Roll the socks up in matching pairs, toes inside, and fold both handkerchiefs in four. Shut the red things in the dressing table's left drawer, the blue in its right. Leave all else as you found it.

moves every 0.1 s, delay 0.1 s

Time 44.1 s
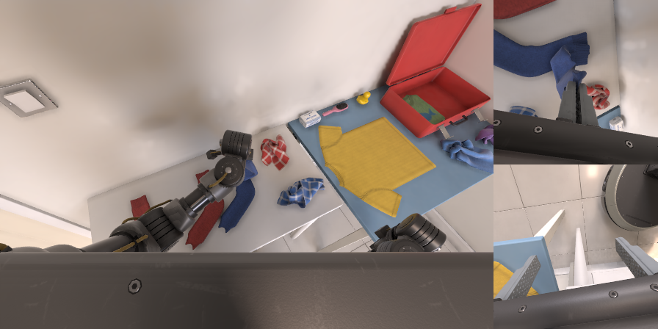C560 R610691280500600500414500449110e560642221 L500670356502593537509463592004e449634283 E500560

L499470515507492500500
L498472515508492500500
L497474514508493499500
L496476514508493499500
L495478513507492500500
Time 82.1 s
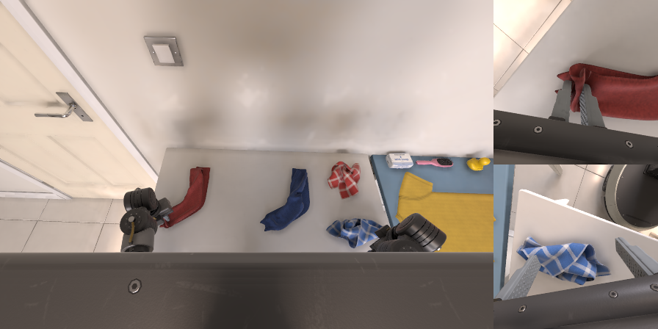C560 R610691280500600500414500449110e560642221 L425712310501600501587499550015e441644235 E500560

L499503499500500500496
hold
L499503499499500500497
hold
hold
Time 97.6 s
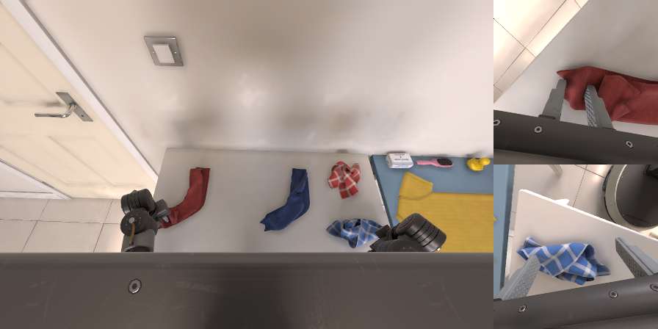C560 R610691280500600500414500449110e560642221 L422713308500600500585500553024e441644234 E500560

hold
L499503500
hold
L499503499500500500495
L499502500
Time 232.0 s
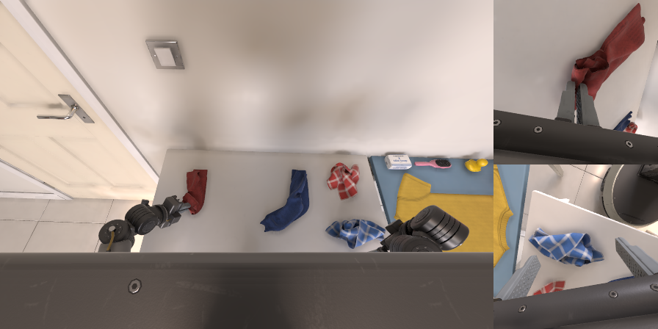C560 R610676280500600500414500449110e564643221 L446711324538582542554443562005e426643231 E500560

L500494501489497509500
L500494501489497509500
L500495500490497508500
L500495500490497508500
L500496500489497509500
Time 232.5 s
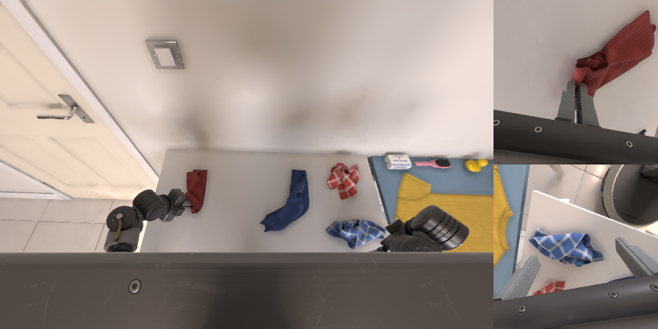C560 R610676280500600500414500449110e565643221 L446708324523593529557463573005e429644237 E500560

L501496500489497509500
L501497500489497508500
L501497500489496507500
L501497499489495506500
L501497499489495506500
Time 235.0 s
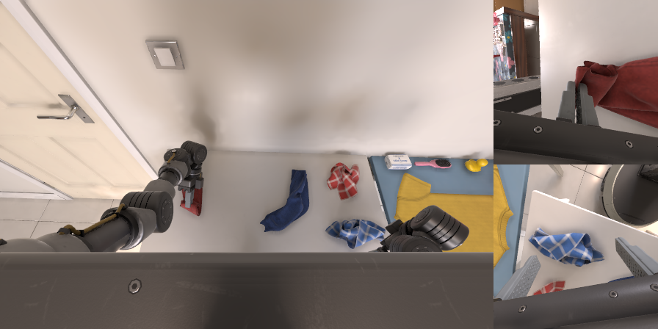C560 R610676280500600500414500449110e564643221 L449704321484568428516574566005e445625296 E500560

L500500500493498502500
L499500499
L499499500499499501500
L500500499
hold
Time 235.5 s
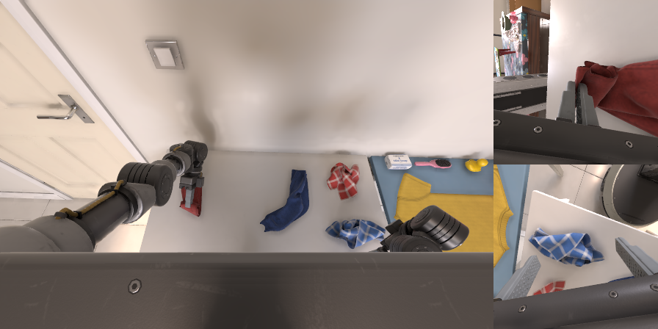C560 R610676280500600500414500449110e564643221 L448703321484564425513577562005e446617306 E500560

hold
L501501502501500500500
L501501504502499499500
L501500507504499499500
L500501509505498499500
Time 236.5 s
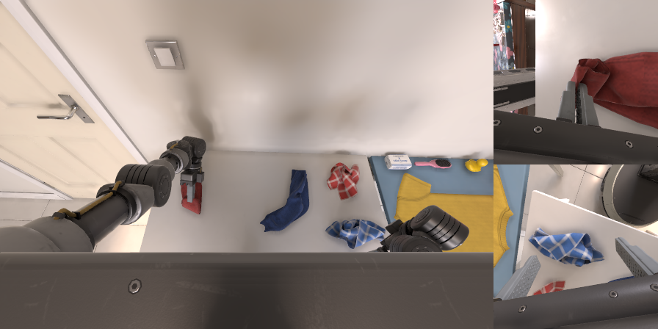C560 R610676280500600500414500449110e564643221 L449705328490573432512569572005e445617306 E500560

L501503507503499500500
L501502504
hold
L500500501501500500500
hold
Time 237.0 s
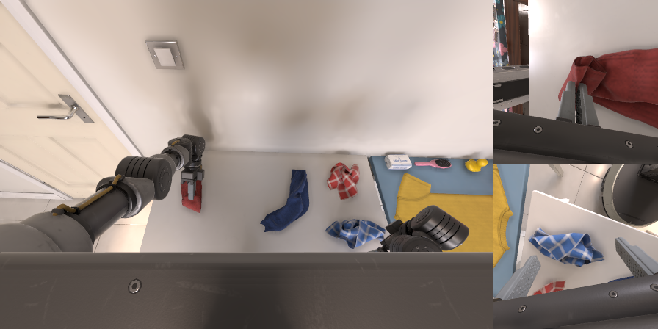C560 R610676280500600500414500449110e564643221 L450706330490575434511566574005e445616307 E500560

hold
hold
hold
hold
L500500502
L500501504501500500500
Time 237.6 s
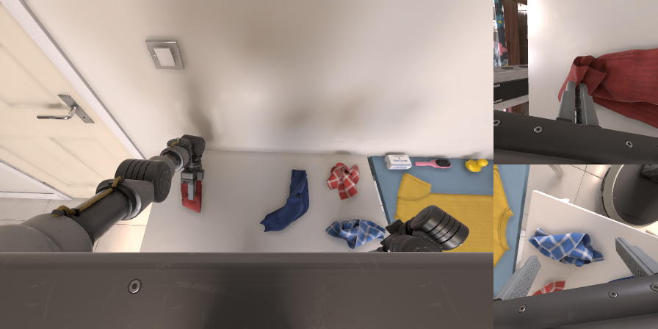C560 R610676280500600500414500449110e564643221 L450706330490575434511566574005e445615308 E500560

L501501506503499500500e500493507
L502502508504499499500e500495505
L501502510504500499500e504496504
L501503509504500499500e506497503
L502503509504500499500e506496503
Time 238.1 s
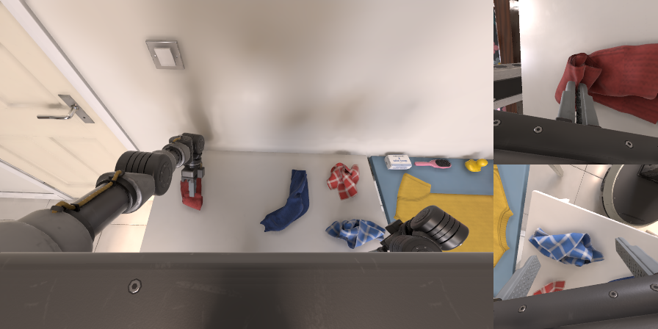C560 R610676280500600500414500449110e564643221 L450707334492579439511562578005e447612310 E500560

L501503508504500500500e506494505
L501504508504500500500e504493505
L500504508505500500500e502494505
L500504506504500500500e500503497
L501503504e499510489
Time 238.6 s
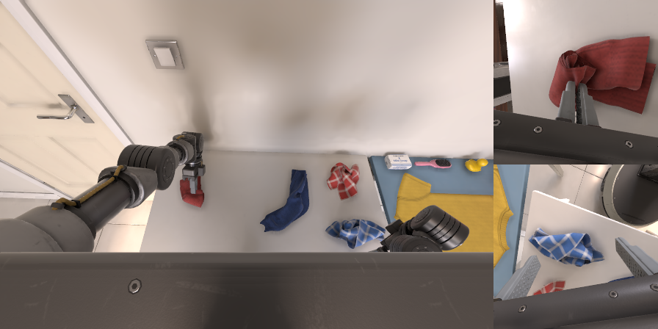C560 R610676280500600500414500449110e564643221 L451709338492583445511556582005e448611311 E500560

L500503501501500500500e499509491
L500501501e499503496
Le499500499
hold
hold
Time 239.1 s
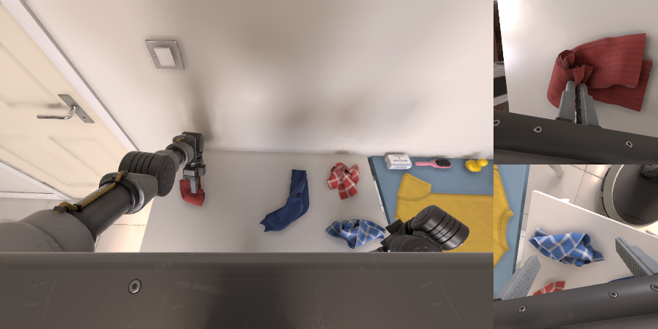C560 R610676280500600500414500449110e565643221 L451709339492584446511555583005e448613310 E500560

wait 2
L500502502503500499500
L500503502505500499500
L499503500506501499500
L500501501506501499500
L501501500506500499500
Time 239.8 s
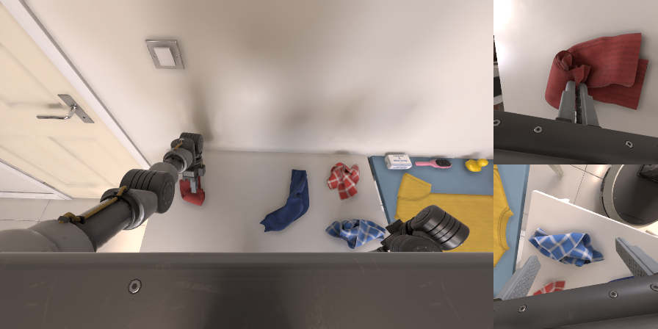C560 R610676280500600500414500449110e565643221 L451710340493588453513548587005e446624299 E500560

L501501501506500499500
hold
hold
hold
L500500500501500500504
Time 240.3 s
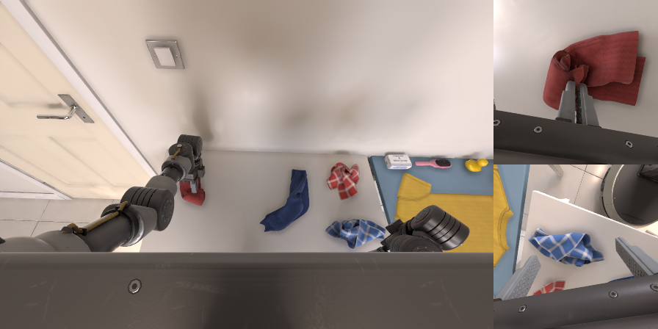C560 R610676280500600500414500449110e565643221 L451710340494590457513543589005e445627294 E500560

L500499500502500500510
L500499500503500500500
L500498500503500500511
L499498499502499500500
L499499500502499500500
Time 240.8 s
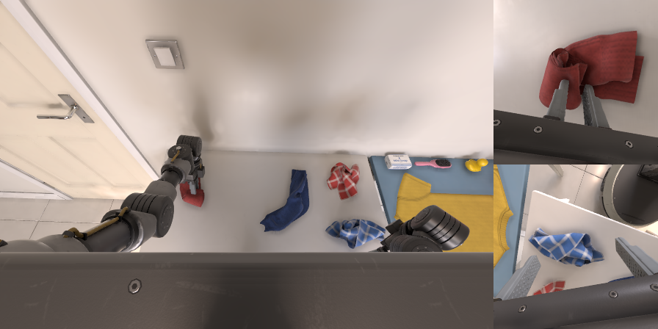C560 R610676280500600500414500449110e565643221 L451709340495592461513539591022e445630290 E500560

L500500500
hold
hold
L501498503503500499503
L501496507507501499508
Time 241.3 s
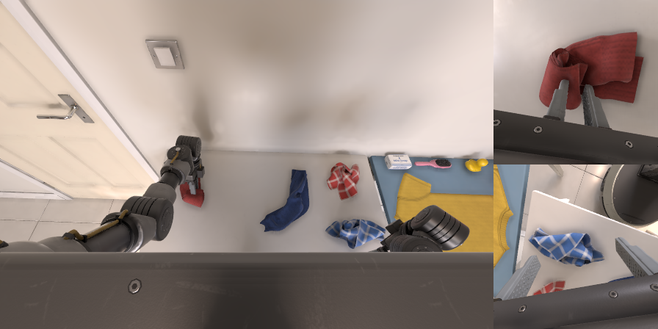C560 R610676280500600500414500449110e564643221 L451709340495593464513537592022e445631288 E500560

L501493508511501499500
L501492507513500498509
L501492504512500498500
L500493501509500499500
L500494497507500499500
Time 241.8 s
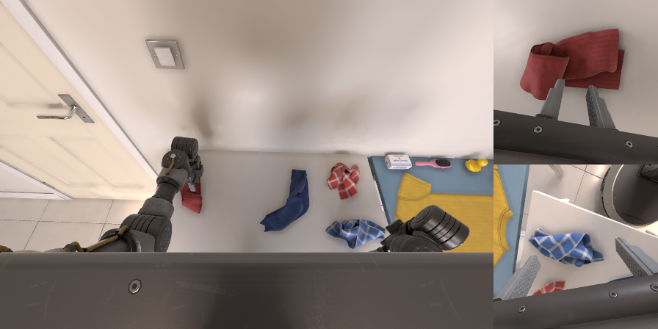C560 R610676280500600500414500449110e565643221 L452705343497598483514517597033e444637277 E500560

L499494492507500499503
L498494486507500499500
L498494482506500499500
L497496478506500499500
L496497476506500499500
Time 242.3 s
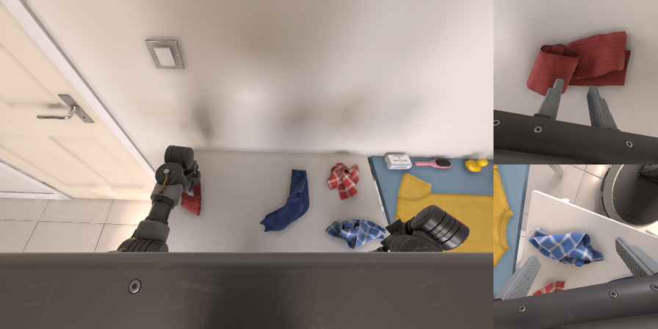C560 R610676280500600500414500449110e565643221 L450702335500600496514504599036e442642262 E500560

L496498478505500499500
L497499482503500500503
L499500490
hold
hold
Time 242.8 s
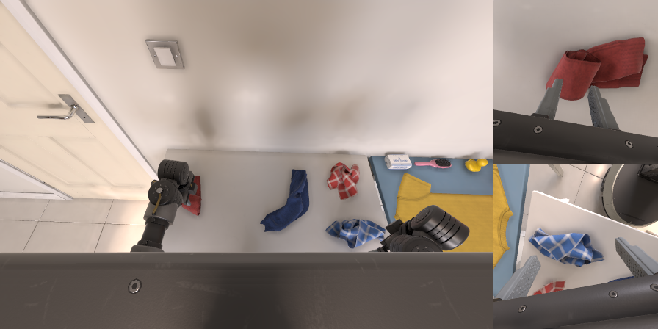C560 R610676280500600500414500449110e565643221 L450701329500600500514500599039e441644251 E500560

hold
hold
hold
L499500496503501499500
L498501492506503498500
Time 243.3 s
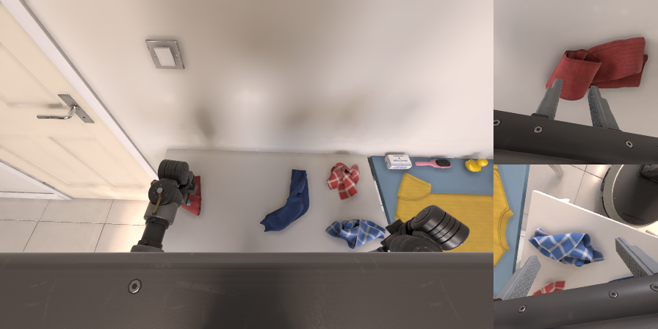C560 R610676280500600500414500449110e565643221 L449701328500600502515498599039e441644250 E500560

L497502488509504498500
L497503486511505498500
L498504487512505497500
L498505489512505497500
L499506493512505497500
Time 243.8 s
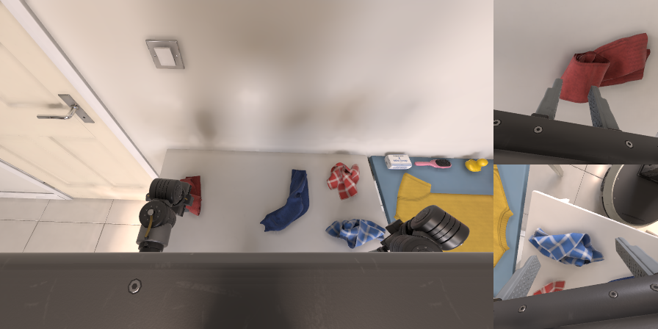C560 R610676280500600500414500449110e565643221 L448703322506598520523479595039e444644233 E500560

L499507496512505498500
L500510499509504498500
L500513500505502499500
L500514500
L499512500
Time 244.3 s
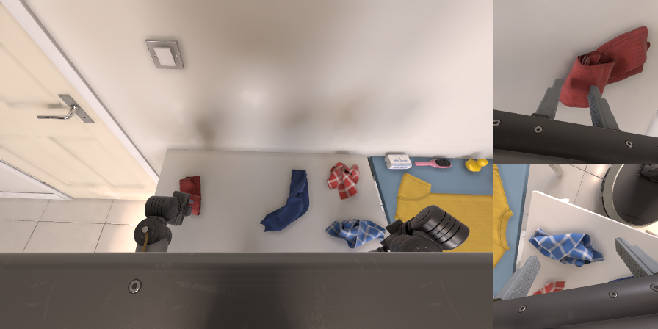C560 R610676280500600500414500449110e565643221 L448709321510594533528466590039e447643227 E500560

L500507500
hold
hold
hold
hold
L500502500
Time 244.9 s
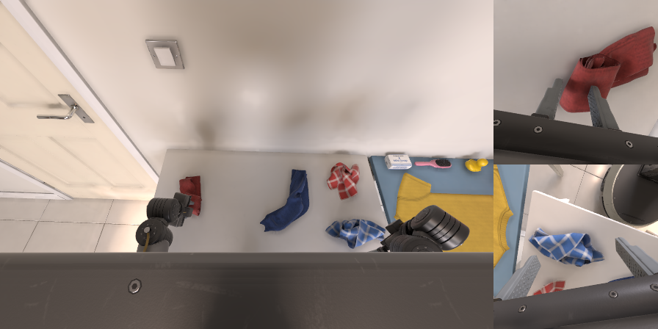C560 R610676280500600500414500449110e565643221 L448710321510594533527466590039e447643227 E500560

L500503500
L500503500
L500503500
L500503500
L500503500
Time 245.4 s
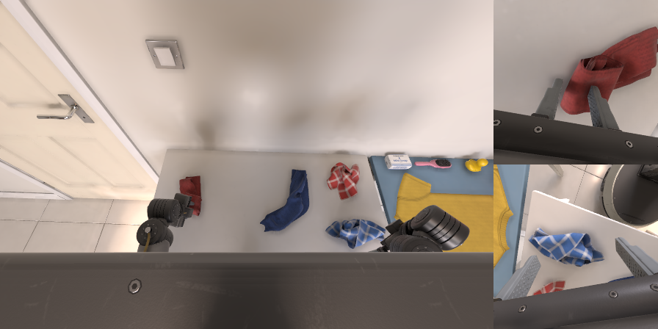C560 R610676280500600500414500449110e565643221 L448712321510594533527466590039e447643227 E500560

L500503500
L500504500
L500504500
L499503500
L500500500
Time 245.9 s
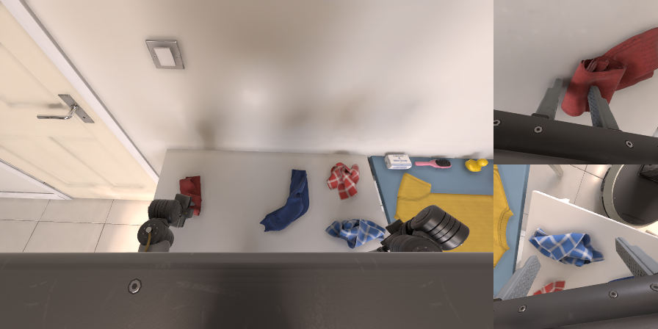C560 R610676280500600500414500449110e564643221 L448713321510594533528466590039e446643228 E500560

hold
hold
hold
hold
hold
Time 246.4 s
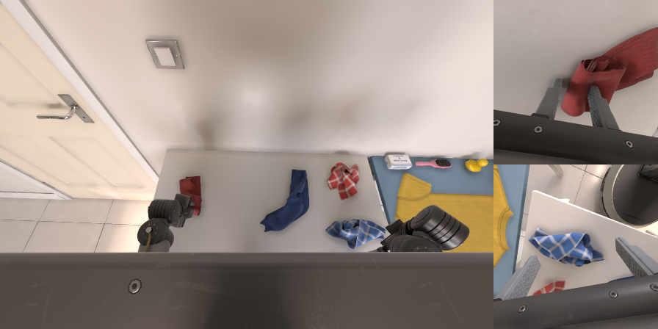C560 R610676280500600500414500449110e564643221 L448713321510594533527466590039e446643227 E500560

L500500501501500500494
L500500502502500500489
L500500503503501499500
L501501503504501498489
L501500503506500498500
L501500503507500498496
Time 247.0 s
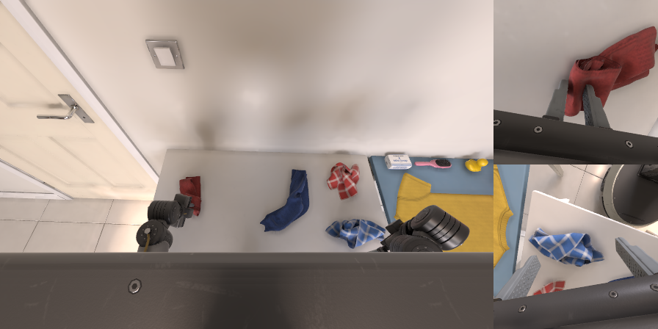C560 R610676280500600500414500449110e565643221 L448713322512592537527461588023e447643226 E500560

L501500503509500498500
L501500503510500497496
L500500502512500496500
L500500502513500496497
L501499502514500496500
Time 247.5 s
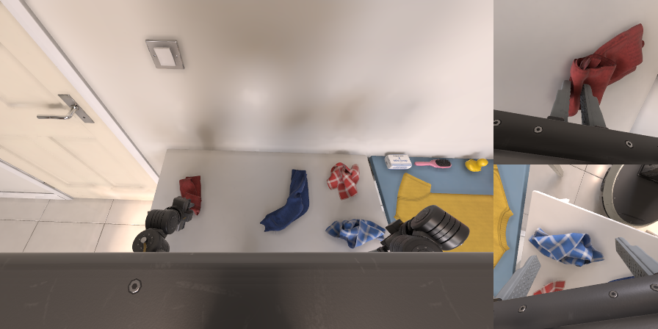C560 R610676280500600500414500449110e565643221 L449713323517583554525444579014e448642221 E500560

L501499501513500496500
L500499500508500497500
hold
hold
L500500500500500500493
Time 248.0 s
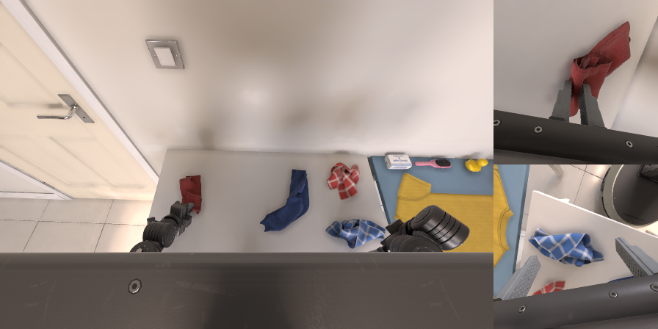C560 R610676280500600500414500449110e565643221 L449712324521573565522432570014e447642218 E500560

L500500500500500500493
L500500500500500500493
hold
L500500500500500500495
L500500500500500500495
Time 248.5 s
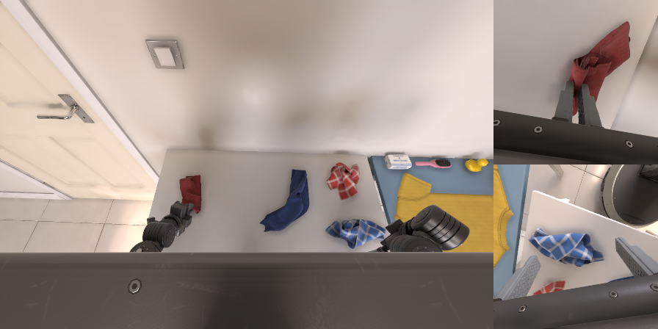C560 R610676280500600500414500449110e565643221 L449712324521573565522431570009e447642218 E500560

hold
L500501500
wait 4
L500499500497499501500
L500497501494499502500
L500495502491499503500
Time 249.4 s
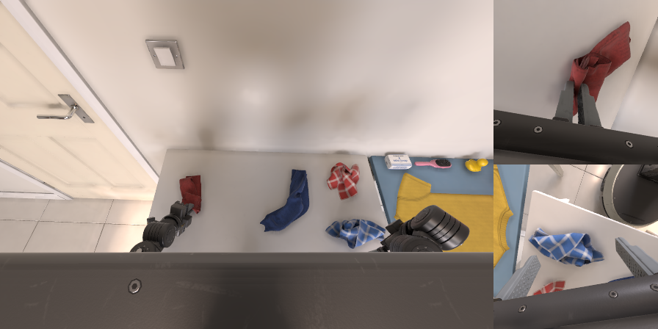C560 R610676280500600500414500449110e565643221 L449712324520575563522434572009e448642219 E500560

L500494502488499503500
L500493501487498503500
L500493501487498504500
L500494501487498504500
L500494501487498504500
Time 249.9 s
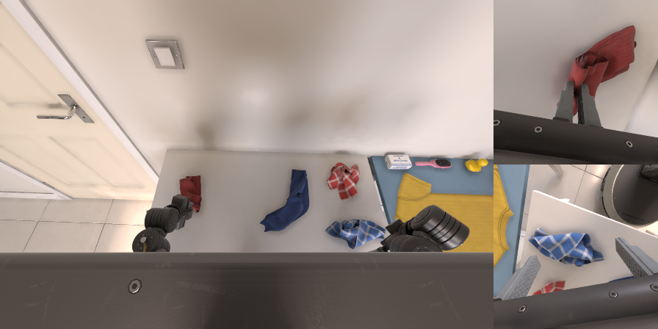C560 R610676280500600500414500449110e565643221 L449709324513588546523452584008e450643225 E500560

L500495500487498504500
L500495501487498503500
L499496500486498503500
L499496500486498503500
L499496500487498503500
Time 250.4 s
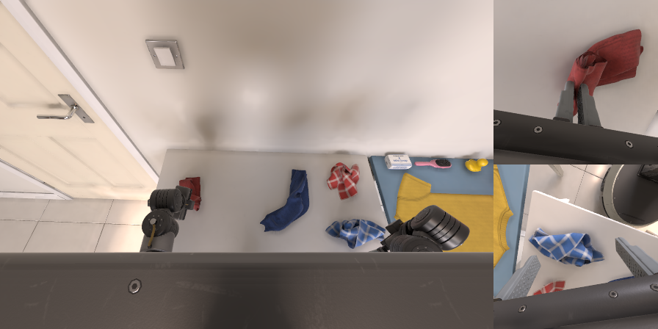C560 R610676280500600500414500449110e565643221 L449706324506597524522475594008e445644235 E500560

L499496500487498503500
L499497500486497502500
L499497500486497502500
L500497500487497502500
L499497500487497502500
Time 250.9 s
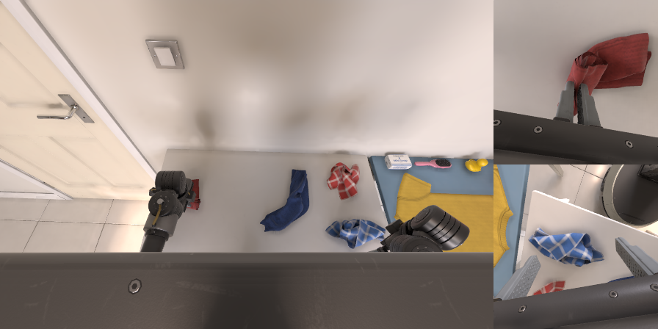C560 R610676280500600500414500449110e564643221 L448704324500600498518502598007e440644248 E500560

L499496499487497502500
L499496499487497502500
L499497500487497502500
L500498500487497502500
L500498500487497502500
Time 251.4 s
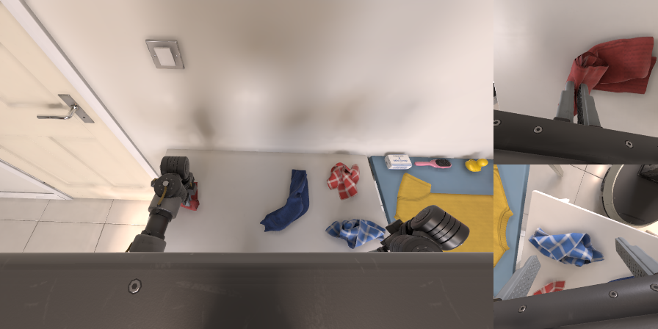C560 R610676280500600500414500449110e565643221 L448703324497597477512523597007e440642261 E500560

L500498500486497502500
L499498500486497501500
L499498499487497501500
L499498499487497501500
L499499499487497501500
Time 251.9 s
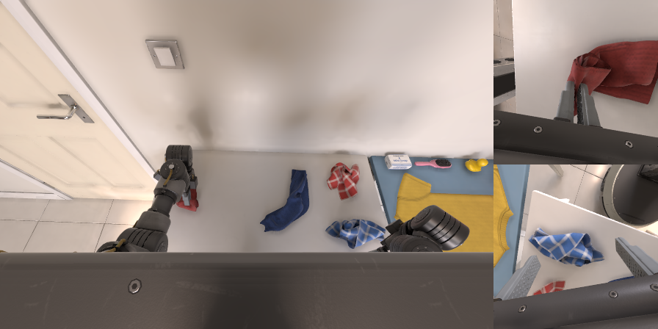C560 R610676280500600500414500449110e565643221 L448702324497589454506546588007e442638275 E500560

L499499499487497500500
L499499500487498500500
L499499501487498500500
L499499502487497501500
L499499505491497501500
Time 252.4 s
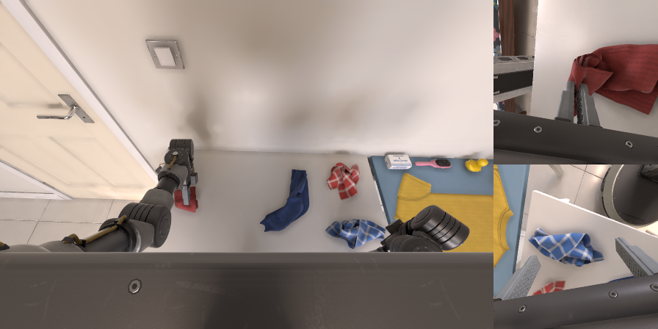C560 R610676280500600500414500449110e565643221 L447702324499575434502566575007e444629291 E500560

L499499508496497500500
L498500509500497500500
L497500509502497500500
L498501506
hold
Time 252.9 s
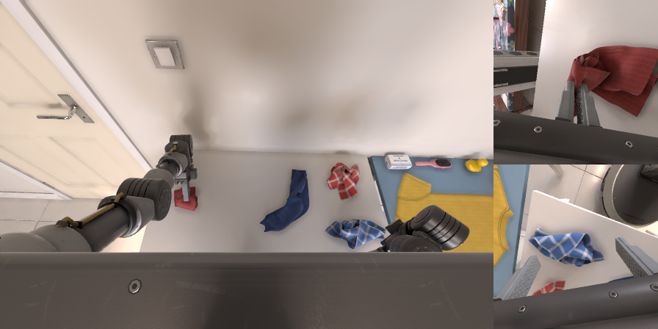C560 R610676280500600500414500449110e565643221 L446702328502572430498570572007e444623299 E500560

hold
hold
hold
hold
hold
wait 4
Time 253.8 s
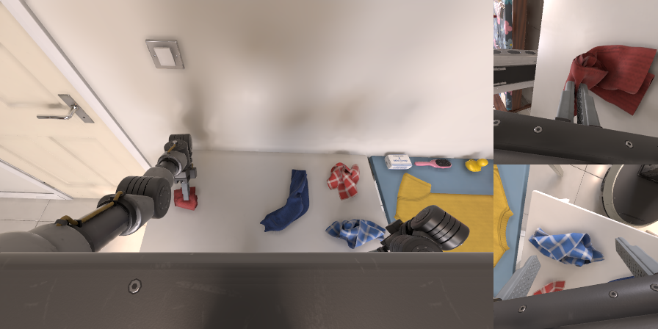C560 R610676280500600500414500449110e565643221 L446702328502572430498570572007e444623299 E500560

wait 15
L499501502502499500500
L499502505503498501500
L498504507505497501500
L498505509507496500500
L497506510506495500500
L497504511505495501500
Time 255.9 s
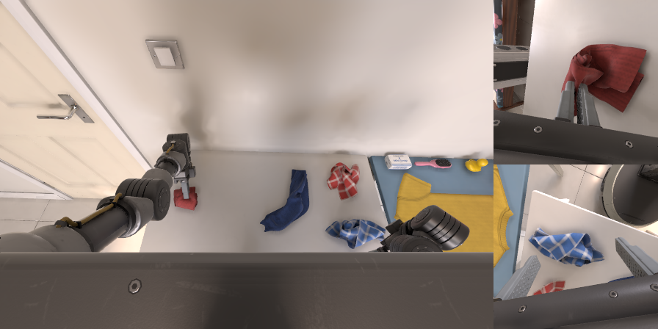C560 R610676280500600500414500449110e564643221 L445704331505578437493563577007e443624298 E500560

L498504511504495501500
L498504511504496501500
L498505510505497501500
L497507509506498501500
L497507507505498501500
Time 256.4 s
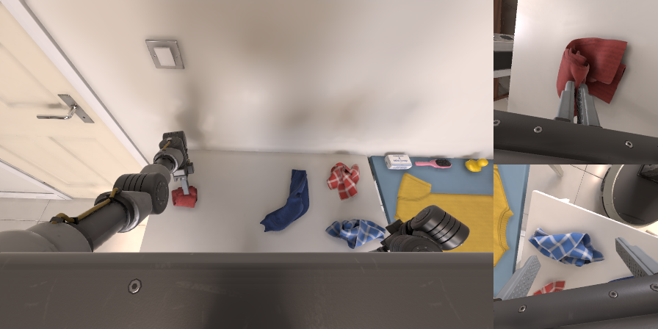C560 R610676280500600500414500449110e564643221 L444706337508582444487557581007e442622300 E500560

L498505505504499500500
hold
hold
hold
L500501500
hold
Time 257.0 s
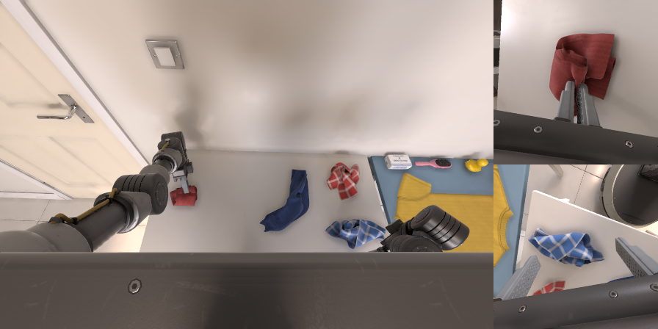C560 R610676280500600500414500449110e564643221 L443708339509585448486553584007e442622301 E500560

L500500500
hold
hold
L500500501502500501500
L500501501504499501500
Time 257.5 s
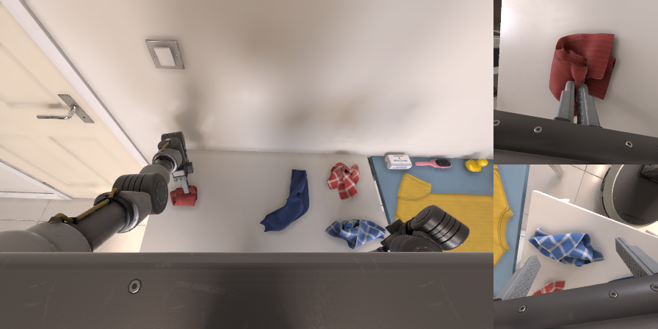C560 R610676280500600500414500449110e565643221 L443708339509585448486553584007e442623300 E500560

L500501501505499501500
L500501500505500501500
L500501500505500501500
L500501501504500501500
L500500501503500501500
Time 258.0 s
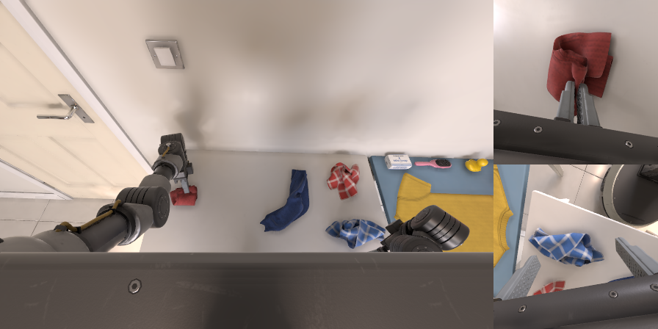C560 R610676280500600500414500449110e565643221 L443709339507590457484544588006e443628293 E500560

L500500500501500500500
hold
hold
L500500500501500500506
L500499501502500500509
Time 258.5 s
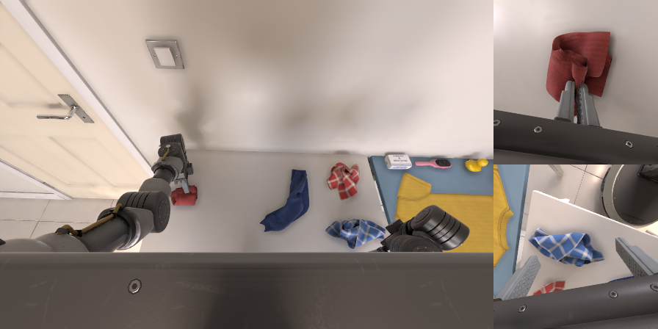C560 R610676280500600500414500449110e565643221 L443709339507590458484543589012e443629291 E500560

L499499501503500500500
L499499500503500501507
L499500500502500501500
L500499500502500500500
hold
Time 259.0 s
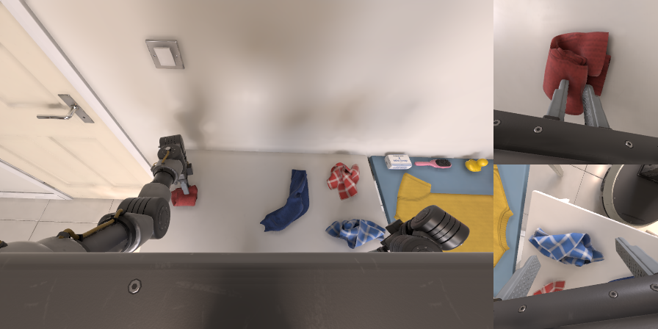C560 R610676280500600500414500449110e565643221 L443708340507592462484539591022e443631288 E500560

hold
hold
L500499504503500501503
L499497507507500502508
L498494508510500502500
